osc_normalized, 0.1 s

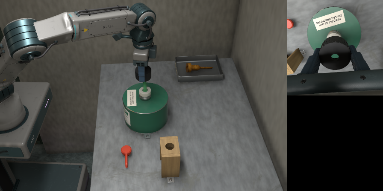R 594 65 230, -1 0 -100, 9 100 0, 54. Camera 687 -873 993, -8 73 -68, 100 7 -3

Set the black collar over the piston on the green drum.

[0.000, -0.003, -0.005, 0.000, 0.000, 0.000, 0.20]
